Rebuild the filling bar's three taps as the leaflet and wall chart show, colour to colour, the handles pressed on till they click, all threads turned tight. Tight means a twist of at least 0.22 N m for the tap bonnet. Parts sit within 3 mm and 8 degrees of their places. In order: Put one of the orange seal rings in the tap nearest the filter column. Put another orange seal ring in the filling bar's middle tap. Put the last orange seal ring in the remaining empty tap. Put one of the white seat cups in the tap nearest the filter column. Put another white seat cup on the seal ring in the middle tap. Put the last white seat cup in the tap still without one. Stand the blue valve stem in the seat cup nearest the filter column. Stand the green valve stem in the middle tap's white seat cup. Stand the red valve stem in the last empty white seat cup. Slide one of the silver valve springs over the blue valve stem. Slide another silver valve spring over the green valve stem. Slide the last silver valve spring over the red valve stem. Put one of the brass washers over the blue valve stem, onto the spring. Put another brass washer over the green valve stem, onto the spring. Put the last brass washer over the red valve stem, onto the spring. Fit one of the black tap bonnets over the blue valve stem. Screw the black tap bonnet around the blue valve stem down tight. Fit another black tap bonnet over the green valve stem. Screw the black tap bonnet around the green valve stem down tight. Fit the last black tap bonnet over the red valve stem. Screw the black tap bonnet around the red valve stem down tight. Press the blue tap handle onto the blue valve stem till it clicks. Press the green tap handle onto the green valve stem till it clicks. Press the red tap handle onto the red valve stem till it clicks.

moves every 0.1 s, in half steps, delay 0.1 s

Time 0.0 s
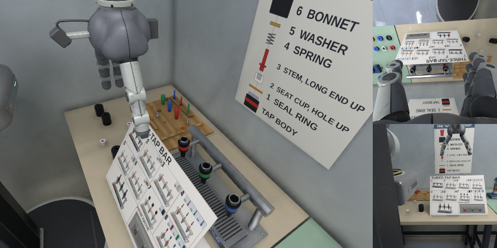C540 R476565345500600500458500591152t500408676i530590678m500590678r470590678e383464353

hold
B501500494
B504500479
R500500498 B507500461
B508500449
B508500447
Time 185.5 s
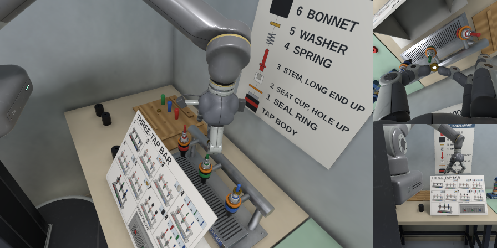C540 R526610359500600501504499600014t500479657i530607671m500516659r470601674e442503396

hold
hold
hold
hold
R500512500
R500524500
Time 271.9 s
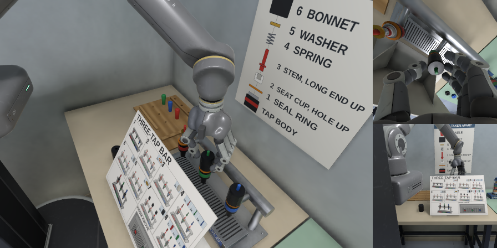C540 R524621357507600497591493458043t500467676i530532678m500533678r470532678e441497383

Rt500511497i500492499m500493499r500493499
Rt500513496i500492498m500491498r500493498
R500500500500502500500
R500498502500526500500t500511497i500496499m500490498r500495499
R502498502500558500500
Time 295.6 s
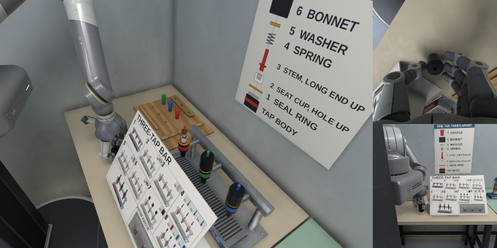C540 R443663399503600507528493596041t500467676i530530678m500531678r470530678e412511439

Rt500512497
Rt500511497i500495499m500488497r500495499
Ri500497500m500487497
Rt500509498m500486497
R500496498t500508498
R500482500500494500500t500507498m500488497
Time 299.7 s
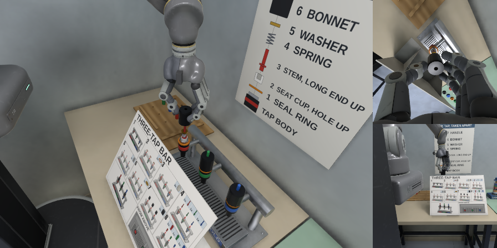C540 R507600385507600497597493479037t500471676i530523677m500531679r470523677e418482402

hold
R500512498
R502526498502500498500
R502534498
R500534498
R498534500
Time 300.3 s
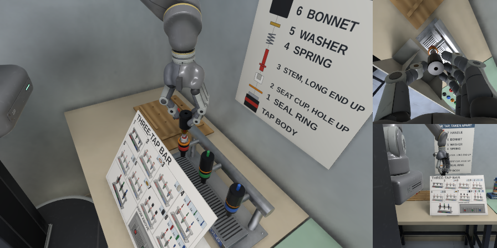C540 R507605385508600498597492478037t500471676i530523677m500531679r470523677e420484402

R500534500
R500532500500500500500
R500532500
R500532500
R500530500
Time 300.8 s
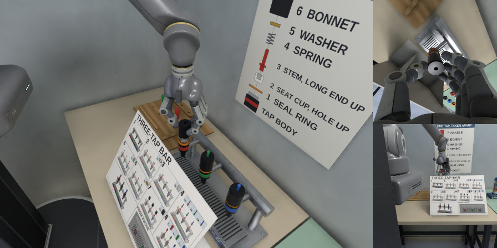C540 R507615385507600498597492479037t500471676i530523677m500531679r470523677e424488403

R498524500
R500516500
R500508500
hold
hold
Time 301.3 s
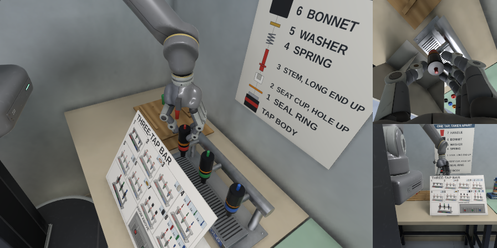C540 R507620385508600498597492479036t500471676i530523677m500530678r470523677e426490404

R498504500500532500500t500505499
R498504500500566500500
R500504502500584502500e499528544
R500504502500590502500
R500504502500594500500
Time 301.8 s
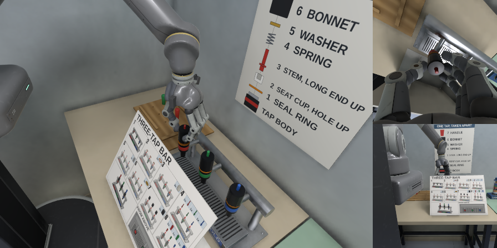C540 R507620385506600496581492441036t500471676i530523677m500530678r470523677e426493409

R500504502500594500500
R500504502500594500500
R500504502500594500500
R502504500500594502500
R502504500500594502500
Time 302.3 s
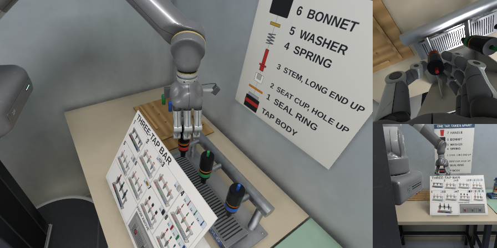C540 R508620386501600493504493400036t500471676i530523677m500531678r470523677e427500418

R502504500500594500500
R502504500500596500500
R502504500500598502500
R502504498500598502500
R502504498500598500500
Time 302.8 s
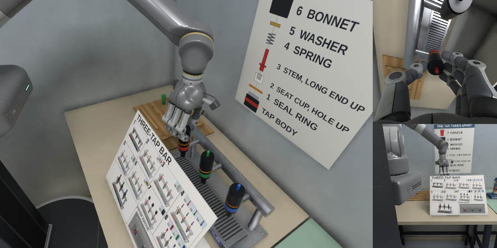C540 R508620386494600495423492436036t500471676i530523677m500530678r470523677e430506420

R500504498500600500500
R500504498500602500500
R500504498500602500500
R500504498500604500500
R500504498502604500500
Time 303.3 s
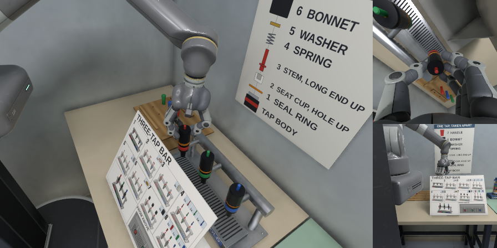C540 R509620385493600502404493526036t500471676i530523677m500530678r470523677e432509420

R500504496502606500500e500506506
R498504498500608502500
R498504498500608502500
R498504498500608500500
R498502498500606500500
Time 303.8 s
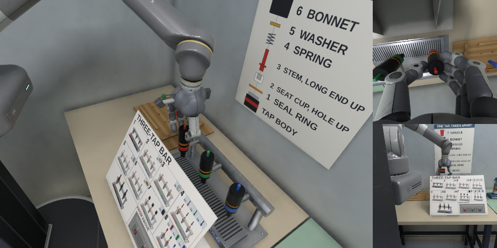C540 R508620384498600507472492596036t500471676i530523677m500531678r470523677e431509421

R496502500500602500500
R498504500500596500500
R498504500500582500500t500503499m500494499
R498504500500546500500t500501500m500498500
R500502500500514500500t500499500i500501500m500501500r500501500
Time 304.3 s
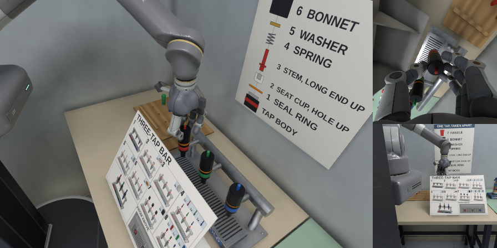C540 R508621384505600506559492580036t500471676i530523677m500531678r470523677e428509425

Rt500498500i500503500m500502500r500503500
R500502500t500496500i500504500m500503500r500504500
Rt500495500i500506500m500504500r500506500
Rt500492500i500510501m500507500r500510501
Rm500503500r500509501
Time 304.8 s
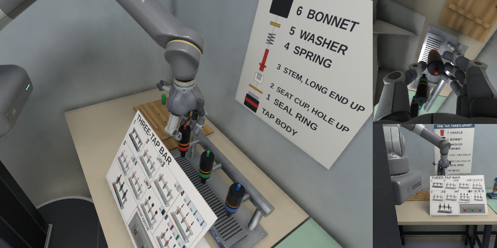C540 R508621384505600506564492576044t500467676i530527677m500534679r470527677e427509425

Rt500496500
Ri500503500m500499499r500503500
R500500500500492500500r500502500
R502500500500464500500e506504496
R502500500500434500500
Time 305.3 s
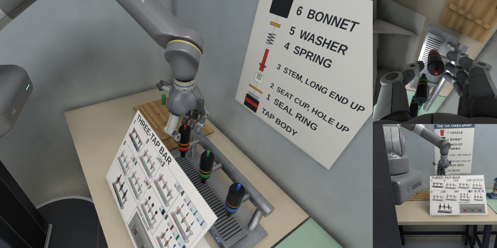C540 R508621384505600506562492578052t500462676i530536678m500537678r470536678e427509425

R502500498500414500500
R502498500500404500500
R504498500500398500500
R502500502500396500500e513506491
R502500502500396500500
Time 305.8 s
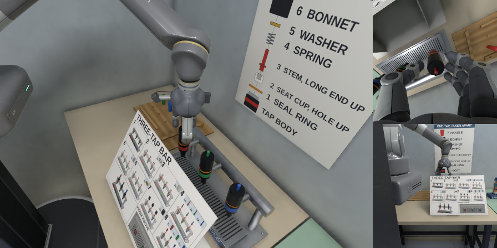C540 R508621384499600507485493599052t500462676i530536678m500537678r470536678e431508421

R502500502498394500500
R502500502500394500500
R500500502500396500500
R500500502500398500500e499482484
R498500504500398500500e498470474
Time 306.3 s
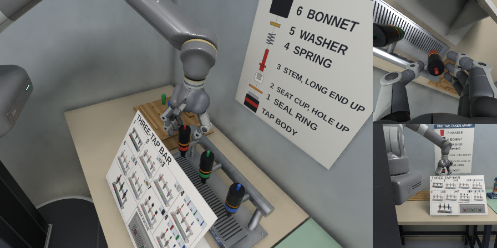C540 R509621385493600503408493539052t500462676i530536678m500537678r470536678e432509420

R500498502500400498500
R500498502500400498500
R498500506500400500500
R496500502500402500500
R496500500500404500500
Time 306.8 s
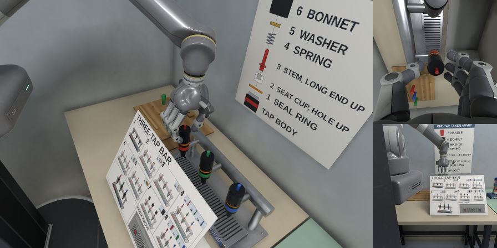C540 R509621386494600496417493444052t500462676i530536678m500537678r470536678e431504416

R498498500500404500500
R498498500500404500500
R498498500500406500500
R496500500500406500500
R498500498502404500500
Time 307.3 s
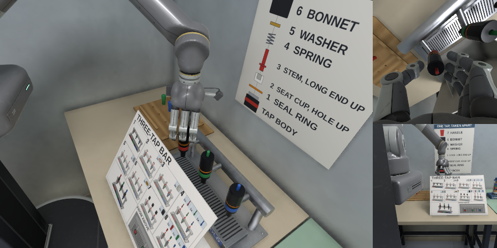C540 R508621386499600493496493400052t500462676i530536678m500537678r470536678e429498412

R496500498502404500500
R498498498500404500500
R498498498500408500500
R498500498500418500500
R500500498500450500500
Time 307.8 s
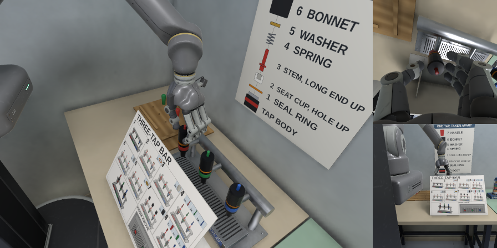C540 R507621385505600495577493436052t500462676i530536678m500537678r470536678e427491403

hold
R500500500500498500500
hold
hold
Rt500505500i500496500m500496500r500496500
Rt500511500i500489500m500489500r500489500
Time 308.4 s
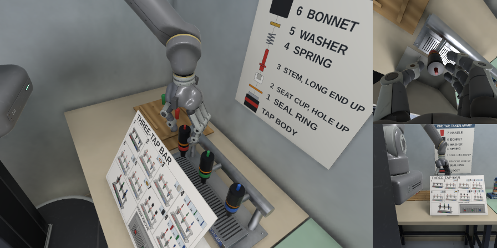C540 R508621385506600497589493456052t500462676i530536678m500537678r470536678e428490401

Rt500504499i500498500m500498500r500498500
Rt500503500i500498500m500498500r500498500
Rt500502500i500499500m500499500r500499500
Rt500507498i500495499m500495499r500495499
Rt500512497i500493499m500493499r500493499
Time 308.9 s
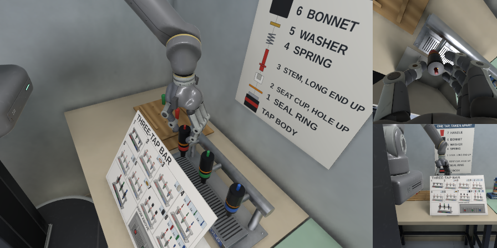C540 R508621385506600497589493455041t500468676i530531678m500532678r470531678e428490401

Rt500513496i500493498m500492498r500493498
R500498500500506500500m500492498
R502498500500532500500t500512497i500496499m500490498r500496499
R502500502500562500500
R502498502500584500500t500511497e499524542
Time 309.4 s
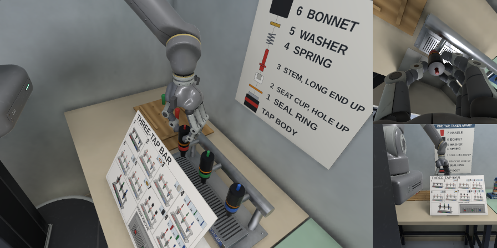C540 R507621385505600496584493446037t500472675i530522676m500532678r470523676e427490402

R504498500500594500500t500509497
R506500500500598498500t500507498i500501501m500490498r500501501
R504500498500598498500
R504498498500598500500t500506498m500491498
R504500498500598500500i500501500r500501500
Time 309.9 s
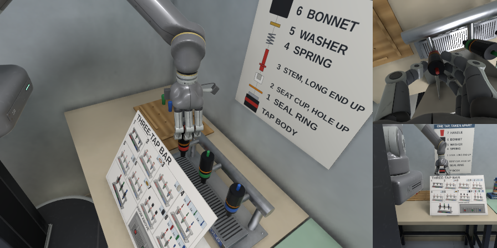C540 R508621386501600493512493401037t500472675i530522677m500532678r470522677e428497412

R504500498500598500500t500505498i500501500m500492498r500502500
R502500496500598500500
R502500496500598500500i500501500r500501500
R502500496500596500500t500507498
R502500496500598500500t500509498i500499500r500498500
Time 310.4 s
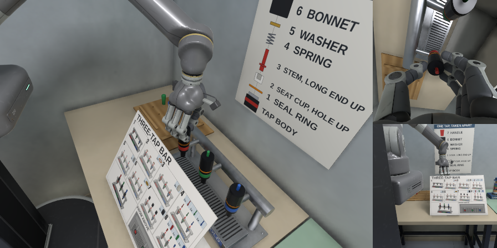C540 R509621386495600495426493433037t500471675i530523677m500531678r470524677e430503417

R500500496502600500500m500491498
R500500496502600500500t500510497
R498498494500602500500t500509498i500499500
R498498496500602502500t500508498
R498500496500602502500t500507498m500491498r500501500
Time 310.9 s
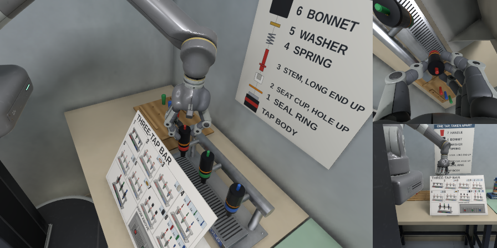C540 R509621385494600502403494523037t500472676i530522677m500532678r470522677e432506417

R496500496500606500500t500507498i500501500m500492498
R496500498500608500500t500505498m500493498
R496500498500606500500m500492498r500501500
R496500498500604500500i500501500
R496498500500604500500t500506498
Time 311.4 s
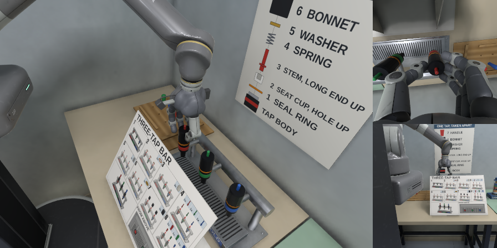C540 R508621384498600506469493595037t500472675i530523677m500532678r470523677e431507419

R496498500500602500500t500508498i500499500m500491498r500499500
R496500502500602500500e488508523
R496500502500598500500
R498498504500590500500
R498498502500562500500t500504499m500496499
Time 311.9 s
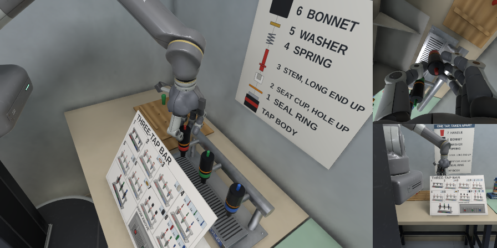C540 R508621384504600505562493578037t500472675i530522677m500532678r470523677e428508424

R500500502500526500500t500500499i500501500m500501500r500501500
Rt500498500i500502500m500502500r500502500
Rt500497500i500504500m500503500r500504500
Rt500497500i500505500m500504500r500505500
Rt500492500i500511501m500507500r500511501
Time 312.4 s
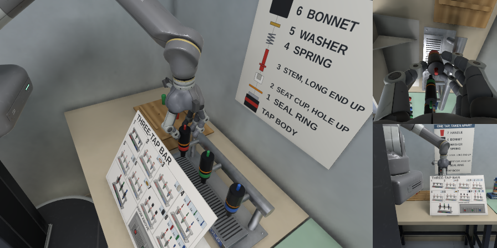C540 R508621385506600504581493558041t500469676i530524677m500534678r470524677e426508426

Rt500492500i500510501m500504500
Rt500494500i500508501m500500499r500508501
Rm500498500
Ri500502500m500498500
R500500498500480500500
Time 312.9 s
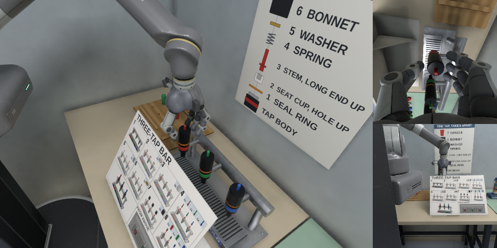C540 R508621385506600504581493558053t500461676i530535678m500538678r470535678e426508426

R500500498500448500500
R502500498500424500500
R502498498500410500500e512488473
R502498498500402500500
R504498500500400500500
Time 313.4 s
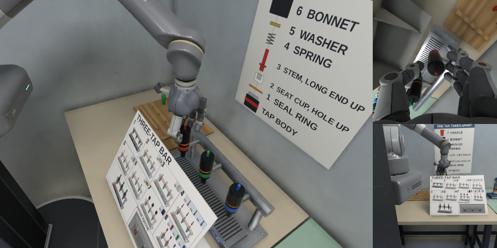C540 R508621384503600506540493591052t500461676i530536678m500537678r470536678e429506422

R504500500500398500500
R502500502500394500500
R502500502500392500500
R502500502500394500500
R502500502500394500500
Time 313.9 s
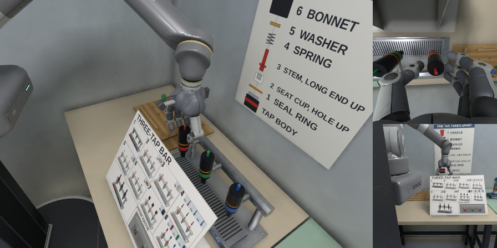C540 R508621385496600506443493582052t500461676i530536678m500537678r470536678e432505417

R502500502500394500500
R500500502500398500500
R500500502500398500500
R500500504500398500500
R498498504500400500500
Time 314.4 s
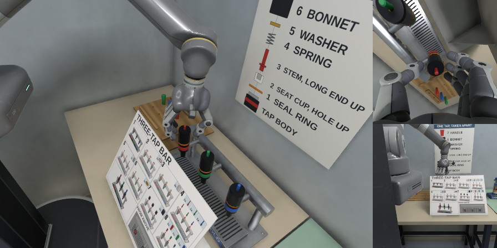C540 R509621385493600500400493495052t500461676i530536678m500537678r470536678e432504415

R498498502500402500500
R498500502500404500500
R498500502500402500500
R496500502500402500500
R496500500500402500500
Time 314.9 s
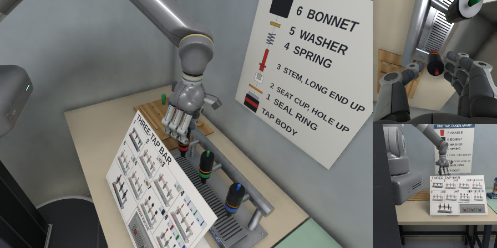C540 R508621386496600494447493415052t500461676i530536678m500537678r470536678e430500413

R496500500502402500500
R498498498502402500500
R498498498500404498500
R496500498500404500500
R498500498500404500500e498480470
